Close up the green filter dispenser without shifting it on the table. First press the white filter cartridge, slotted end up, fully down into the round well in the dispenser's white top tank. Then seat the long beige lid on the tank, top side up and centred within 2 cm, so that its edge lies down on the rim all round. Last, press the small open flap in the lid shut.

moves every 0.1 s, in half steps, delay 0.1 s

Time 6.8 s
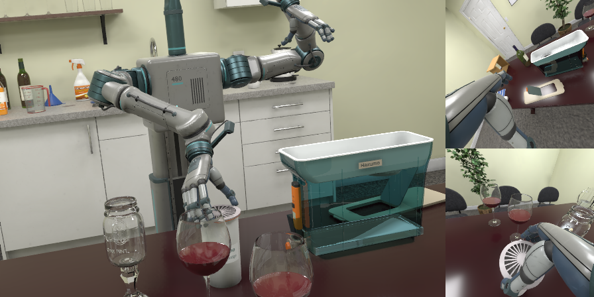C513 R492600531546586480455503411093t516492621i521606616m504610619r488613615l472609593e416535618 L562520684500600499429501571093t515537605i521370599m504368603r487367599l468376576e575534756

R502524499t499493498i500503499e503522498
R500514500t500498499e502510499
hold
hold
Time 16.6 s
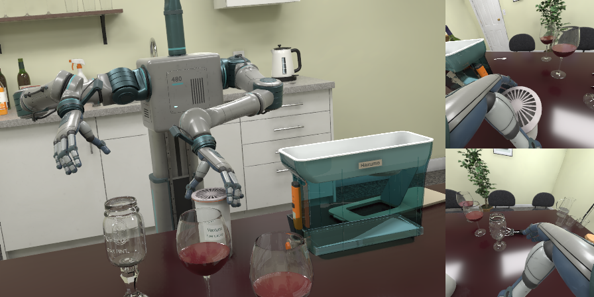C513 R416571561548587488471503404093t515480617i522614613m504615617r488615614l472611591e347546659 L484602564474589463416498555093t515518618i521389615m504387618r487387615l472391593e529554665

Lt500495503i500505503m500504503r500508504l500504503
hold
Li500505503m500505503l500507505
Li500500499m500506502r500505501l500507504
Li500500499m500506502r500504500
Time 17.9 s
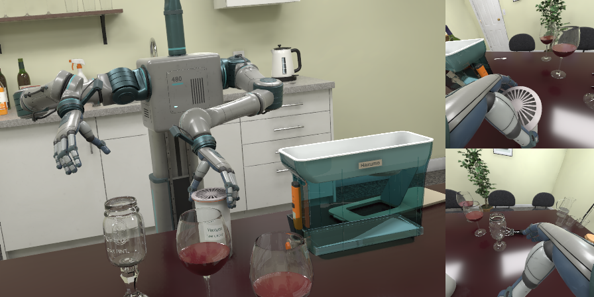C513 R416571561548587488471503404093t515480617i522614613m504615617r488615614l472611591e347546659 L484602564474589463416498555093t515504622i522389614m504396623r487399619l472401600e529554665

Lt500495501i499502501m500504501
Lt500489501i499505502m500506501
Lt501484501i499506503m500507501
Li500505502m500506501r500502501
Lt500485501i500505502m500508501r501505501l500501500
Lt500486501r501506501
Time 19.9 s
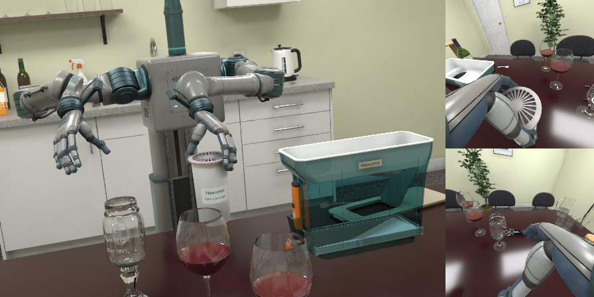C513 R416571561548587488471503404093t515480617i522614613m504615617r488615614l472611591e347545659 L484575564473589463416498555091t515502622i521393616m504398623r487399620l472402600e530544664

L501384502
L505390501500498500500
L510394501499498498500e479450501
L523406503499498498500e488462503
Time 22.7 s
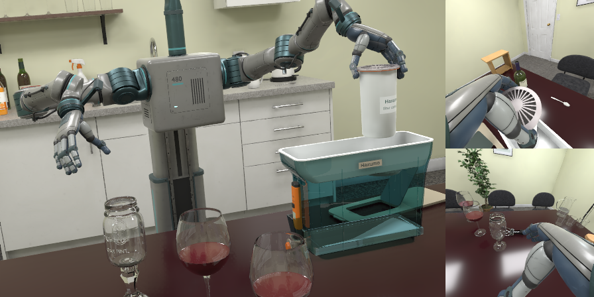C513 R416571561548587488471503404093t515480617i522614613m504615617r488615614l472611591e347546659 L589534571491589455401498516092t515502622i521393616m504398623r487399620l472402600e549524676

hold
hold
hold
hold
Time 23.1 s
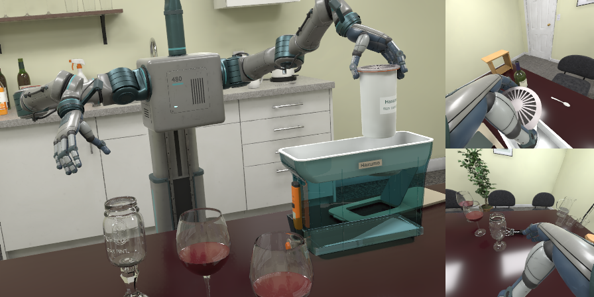C513 R416571561548587488471503404093t515480617i522614613m504615617r488615614l472611591e347546659 L589534571491589455401498516092t515502622i521393616m504398623r487399620l472402600e549524676

L497494502
hold
hold
hold
L499508503
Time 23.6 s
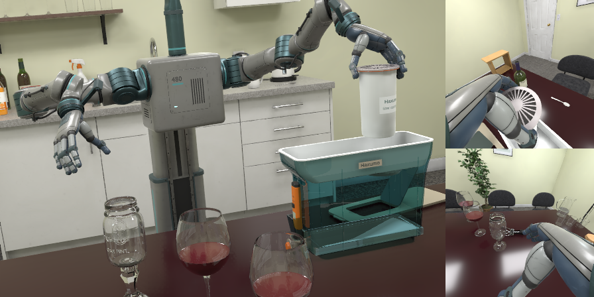C513 R416571561548587488471503404093t515480617i522614613m504615617r488615614l472611591e347546659 L589534571491589455401498516092t515502622i521393616m504398623r487399620l472402600e549524676

L500524504
L502542503
L505552504501500502500
L503554505e522534510
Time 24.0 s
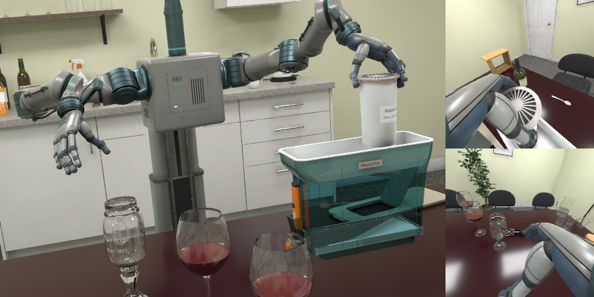C513 R416571561548587488471503404093t515480617i522614613m504615617r488615614l472611591e347546659 L589541571491589455401498516092t515502622i521393616m504398623r487399620l472402600e552527678

L500548504
L499536503
L499528503t501485501i500501500m500508501r500504501
L498526504
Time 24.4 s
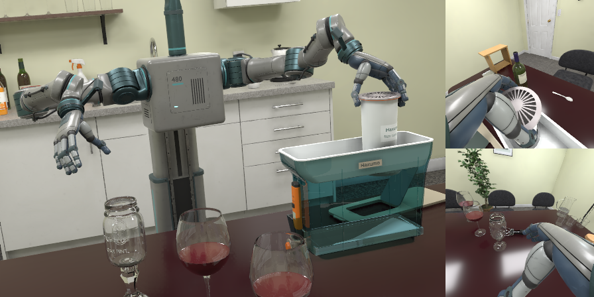C513 R416571561548587488471503404093t515480617i522614613m504615617r488615614l472611591e347546659 L590551571491589455401498516092t515502622i521393616m504398623r487399620l472402600e557534680

L498526504
L499526503
L499524503
L498520501
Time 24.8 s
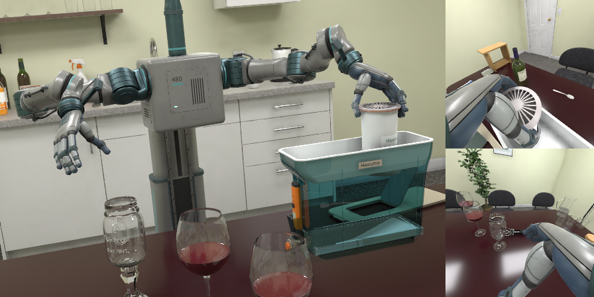C513 R416571561548587488471503404093t515480617i522614613m504615617r488615614l472611591e347546659 L590557571491589455401498516091t515502622i521393616m503398623r487399620l472402600e559536682

L498512501
L499504503t499485501
hold
hold
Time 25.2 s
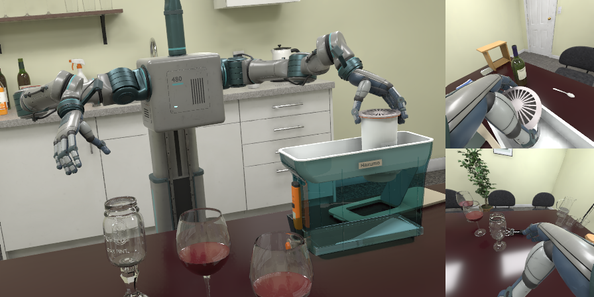C513 R416571561548587488471503404093t515480617i522614613m504615617r488615614l472611591e347546659 L590561571491589455401498516091t515502622i521393616m503398623r487399620l472402600e559538682

hold
hold
hold
L499500503
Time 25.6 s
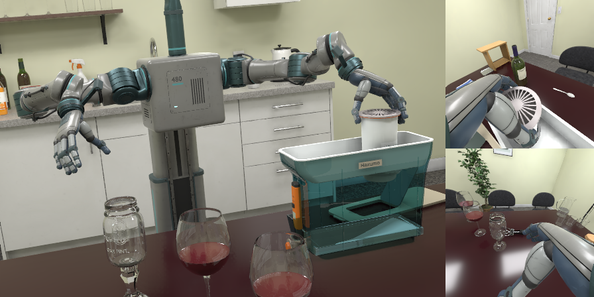C513 R416571561548587488471503404093t515480617i522614613m504615617r488615614l472611591e347546659 L590561571491589455401498516091t515502622i521393616m503398623r487399620l472402600e559538683

L498504504t498485501m502508501r501504501
L499508503e501514502
L498506501e499512498
L498508501
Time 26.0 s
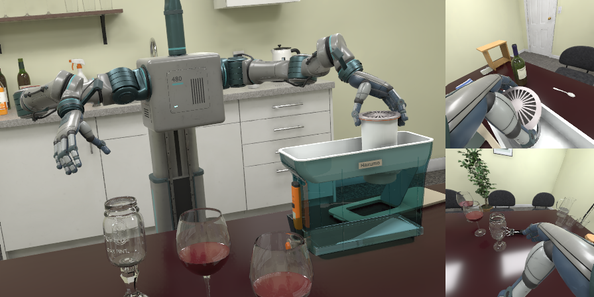C513 R416571561548587488471503404093t515480617i522614613m504615617r488615614l472611591e347546659 L590563571491589455401498516092t514502622i521393616m504398623r487399620l472402600e560539683

L498506501
L499508503
L498506504
L499506503
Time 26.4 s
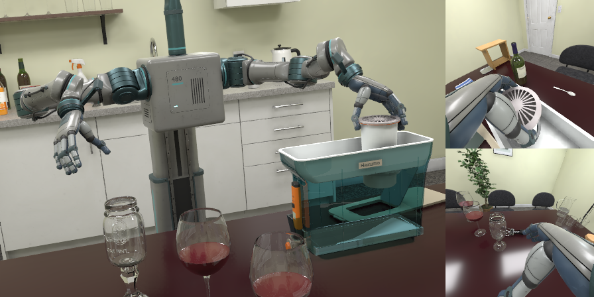C513 R416571561548587488471503404093t515480617i522614613m504615617r488615614l472611591e347546659 L590565571491589455401498516092t514502622i521393616m504398623r487399620l472402600e560541683

L498506501
L498508501
L499506503
L499506503
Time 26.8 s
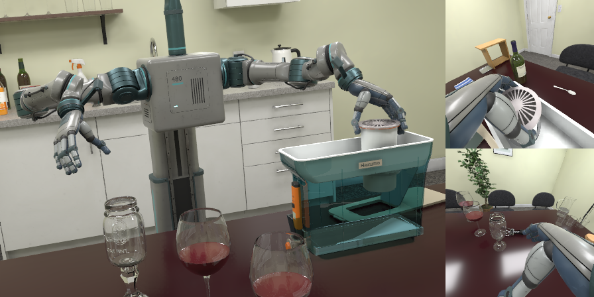C513 R416571561548587488471503404093t515480617i522614613m504615617r488615614l472611591e347546659 L590568571491589455401498516092t514502622i521393616m504398623r487399620l472402600e560542683

L498506504
L497506502t500484501m501508501
L498506501
L499508503
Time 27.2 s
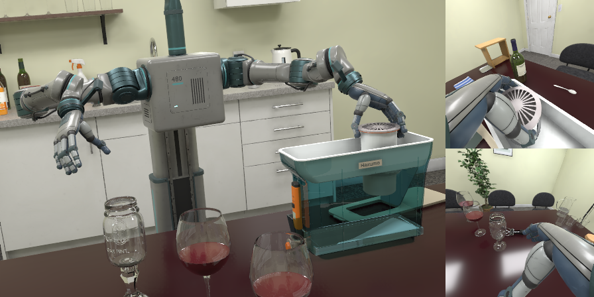C513 R416571561548587488471503404093t515480617i522614613m504615617r488615614l472611591e347546659 L589570572491589455401498516092t514502622i521393616m504398623r487399620l472402600e561543684

L499508503
L499506503
L499506503
L499506503
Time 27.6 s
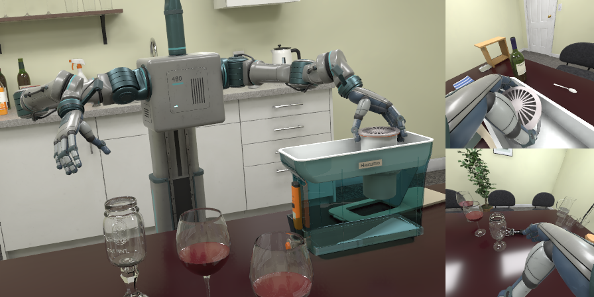C513 R416571561548587488471503404093t515480617i522614613m504615617r488615614l472611591e347546659 L589573572491589455401498516092t514502622i521393616m504398623r487399620l472402600e561543684

L499506503
L498506501
L498506501t501485501i499500500r501504501
L498506501
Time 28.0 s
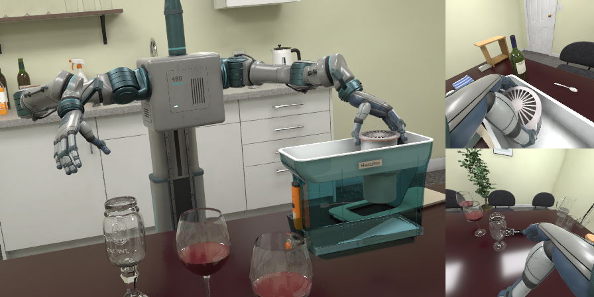C513 R416571561548587488471503404093t515480617i522614613m504615617r488615614l472611591e347546659 L589575572491589455401498516092t514502622i521393616m504398623r487399620l472402600e561544684

L499506503
L499506503
L498506504
L497508502
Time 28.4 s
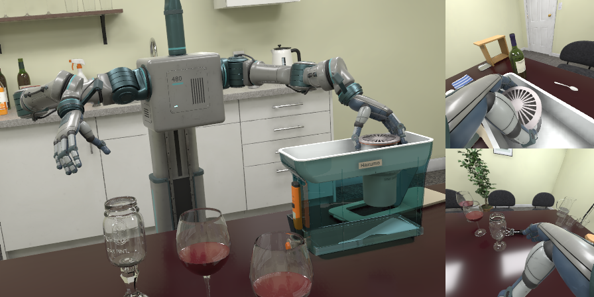C513 R416571561548587488471503404093t515480617i522614613m504615617r488615614l472611591e347546659 L590577572491589455401498516092t515502622i520392616m504398623r487399620l472402600e561545685

L498508501
L498506501
L497506502
L498506504
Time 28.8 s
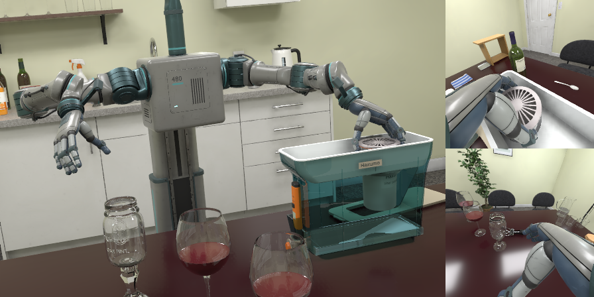C513 R416571561548587488471503404093t515480617i522614613m504615617r488615614l472611591e347546659 L589580572491589455401498516092t515502622i520392616m504398623r487399620l472402600e562546685

L499506503
L498506501e498510501
L498506501t498485501i500501501m500508501r502503501
L498506501
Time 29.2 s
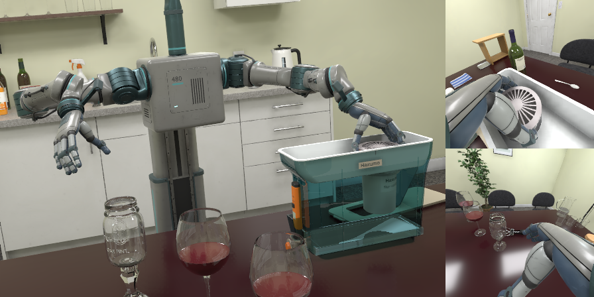C513 R416571561548587488471503404093t515480617i522614613m504615617r488615614l472611591e347546659 L589582572491589455401498516092t515502622i520392616m504398623r487399620l472402600e562547685

L499506503
hold
hold
hold
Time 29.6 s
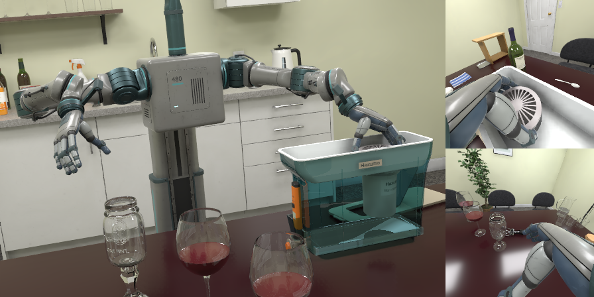C513 R416571561548587488471503404093t515480617i522614613m504615617r488615614l472611591e347546659 L589584572491589455401498516092t514502622i521392616m503398623r488398620l472402600e562548685

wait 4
L498496501t500492501i500501500m501504501r500502501
Lt501500500i500499500m499500500r500501500
Lt500502500i500497499m500498500r500500501l500498499
Lt500504500i500495497m500496499r501497500l500496498
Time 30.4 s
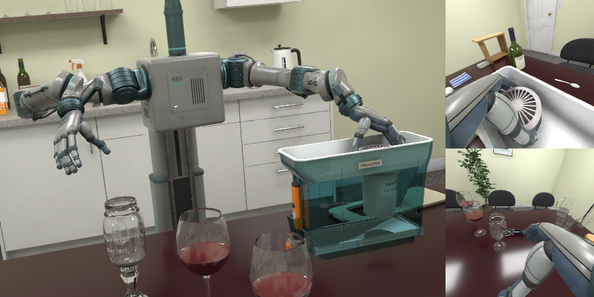C513 R416571561548587488471503404093t515480617i522614613m504615617r488615614l472611591e347546659 L589584572491589455401498516093t514503622i521392616m503397623r487397620l472402600e562548685

Li500498498r501496499l500499499
Lt500502500i500502500l500502501
Lt500505499i500506504r500498499l500501501
Li500506504l500499500
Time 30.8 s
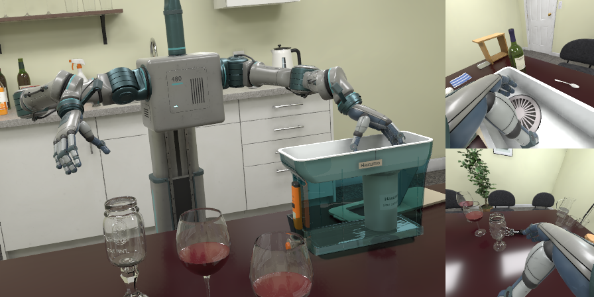C513 R416571561548587488471503404093t515480617i522614613m504615617r488615614l472611591e347546659 L589583572491589455401498516093t514507622i521390614m503393622r488394619l472401599e562548685

Ll499497498
Lt501502499m501500500
Ll500498499
hold
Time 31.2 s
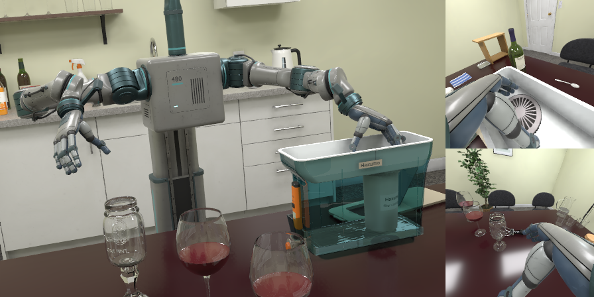C513 R416571561548587488471503404093t515480617i522614613m504615617r488615614l472611591e347546659 L589584572491589455401498516093t514511621i521395618m503393622r488393619l472398598e562548685

Ll500499499
hold
hold
L502502499
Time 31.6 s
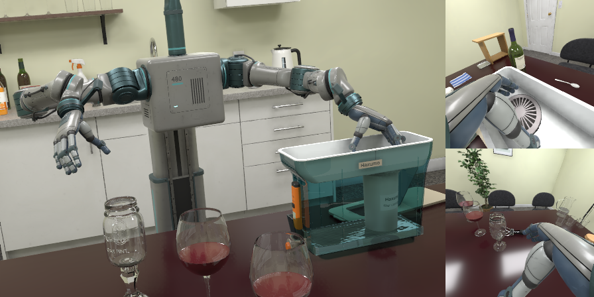C513 R416571561548587488471503404093t515480617i522614613m504615617r488615614l472611591e347546659 L589584572491589455401498516093t515511621i521395618m504393622r488393619l472397597e562548685

hold
hold
hold
L498500501t500490501i500510503m500512501r499513501l500510505
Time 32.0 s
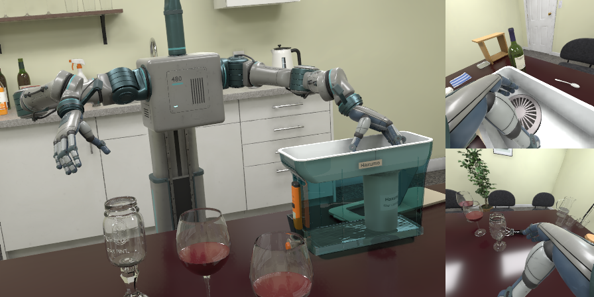C513 R416571561548587488471503404093t515480617i522614613m504615617r488615614l472611591e347546659 L589584572491589455401498516093t515511621i521395618m504393622r488393619l472397597e561548685

L494498501
L490496499t500491501i500509503r500513500
L490498499t500488500m500511500r500509499l500502501
L490500499t500495500m500505500r500504500l500499500
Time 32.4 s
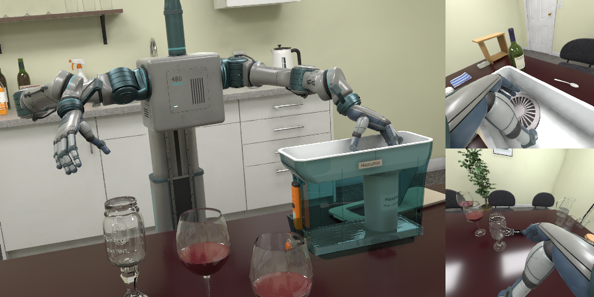C513 R416571561548587488471503404093t515480617i522614613m504615617r488615614l472611591e347546659 L588584572491589455401498516083t515502622i521404621m504404623r487406620l472406602e561548685

L490502499t500495500i500506501m500505500r500504500l500495498
L488502500t500497500i500507501m500503500l500491495
L488504500i500503501
L491506501t500499500i500503501m499500500l500497498
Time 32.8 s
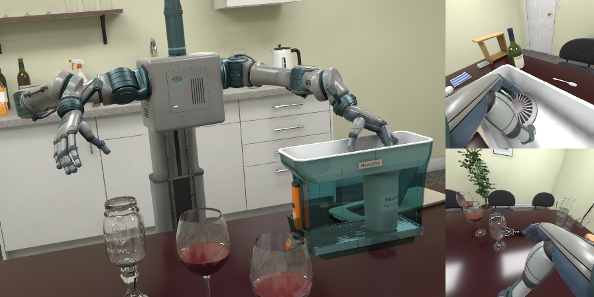C513 R416571561548587488471503404093t515480617i522614613m504615617r488615614l472611591e347546659 L586584572491589455401498516069t515495622i521411622m504411623r488412619l472400599e561548685

L495506499501500502500t500497500i500505501m500501500
L497508499t500499500i500502500l500504502
L497510499t500497500i500503500m500502500l500512506
L500514500t500491500i500504500m500504500l500512506
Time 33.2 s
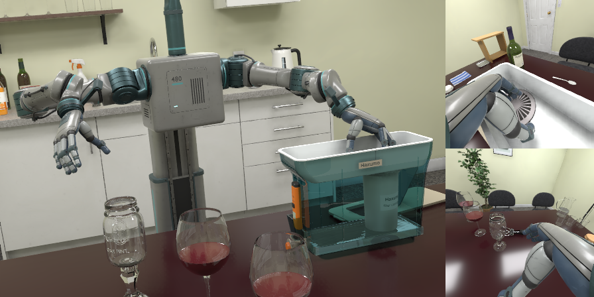C513 R416571561548587488471503404093t515480617i522614613m504615617r488615614l472611591e347546659 L584585572491589456401498516065t515492622i521414623m504412623r488412619l472400599e561548685

L500518500t500486499i500508500m500505499
L502502499500500500500t500502500i500497500m500499500l500505502
hold
hold
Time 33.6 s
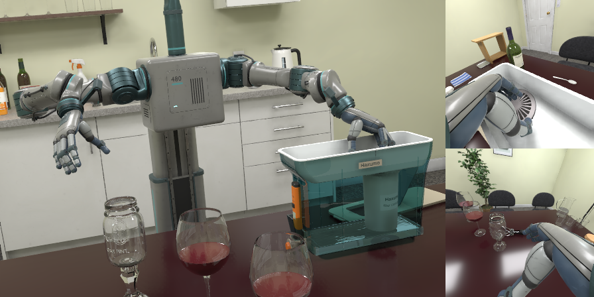C513 R416571561548587488471503404093t515480617i522614613m504615617r488615614l472611591e347546659 L584585572491590457401499517051t515483622i521419623m504416622r488412619l472410604e561548685

L498502501
hold
L500502500r499500500
Lt500499500m500501500r499501500l500502501
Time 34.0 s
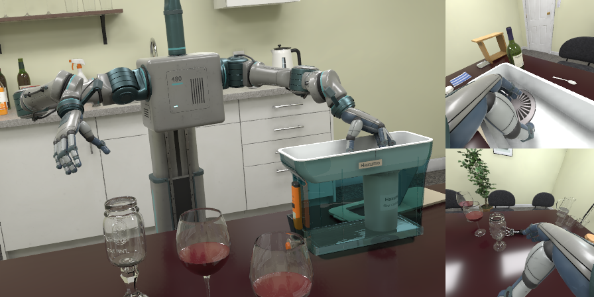C513 R416571561548587488471503404093t515480617i522614613m504615617r488615614l472611591e347546659 L585585572491590456401499517064t515492622i521412623m504413623r488412619l472412605e561548685

L500490500498498501500t500496500i500510500m500505500r500505500l500505501
L500472500
L500444500t500496500m500505500r500505500l500503501
L501422502i500501500m500505500r500505500
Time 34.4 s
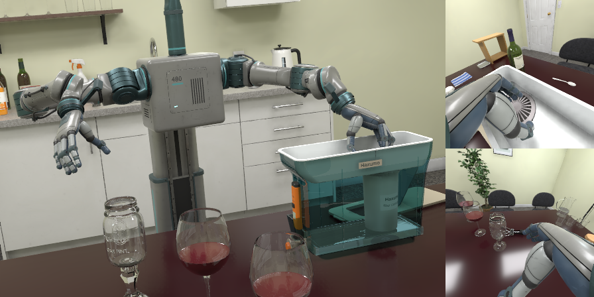C513 R416571561548587488471503404093t515480617i522614613m504615617r488615614l472611591e347546659 L585583571491589456401498516056t515489622i521420623m504416623r488415619l472416606e561547685

L502418508500502500500i501500500r500505500l500499500e501474502
L503430520501506497500t500498500m500503500l500503501
L505458544501514495500t500497500i500501500
L506486571501524490500t500497500i500501500m500502500
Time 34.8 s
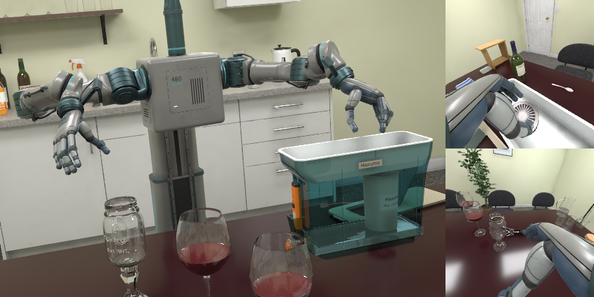C513 R416571561549587488471503404093t515480617i522614613m504615617r488615614l472611591e347546659 L585565575491589456402500519050t516486622i521422623m504421623r488421619l472418606e563541686

L508510594502530487500t500489498i499506499m500504499e563520607
L508522601502534487500t500496500i500503500m500502500e555524617
L505526605502536487500t499500500i500499500m500499500e545516627
L506526606503536486500e532506630
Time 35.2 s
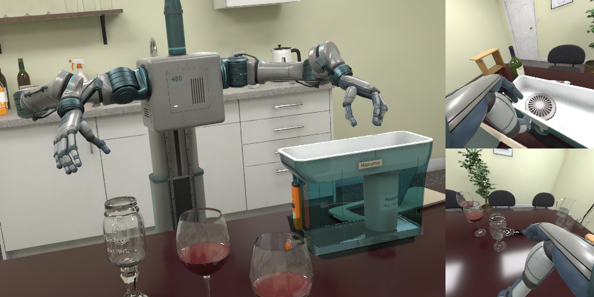C513 R416571561549587488471503404093t515480617i522614613m504615617r488615614l472611591e347546659 L586566592491590458408508537039t516479621i521426623m504424623r488421619l472419607e575544707

L507528604504536488500e519502627
L507530599503538489500
L507536592504538491500
L507542585505536490500
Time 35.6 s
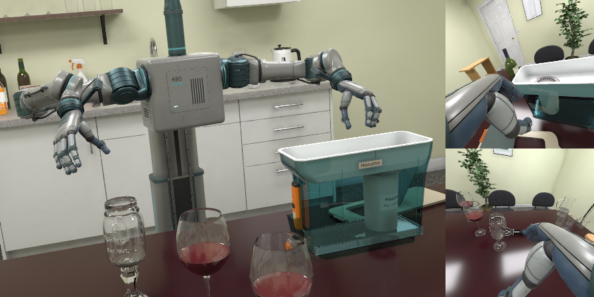C513 R416571561549587488471503404093t515480617i522614613m504615617r488615614l472611591e347546659 L588573616490592463424517563045t515482622i521422623m504422623r488421619l472420607e580545734

L507550573506536491500
L508560563509536495500
L510572548511536495500
L512584530512534497500
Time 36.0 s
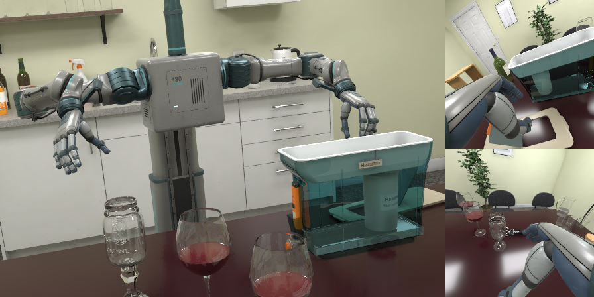C513 R416571561549587488471503404093t515480617i522614613m504615617r488615614l472611591e347546659 L590584632487595472445517582045t515482622i521422623m504422623r488421619l472420607e577542752

L509594515513532499500
L509602506516532500500
L510604501516528500500
L511606503512522500500
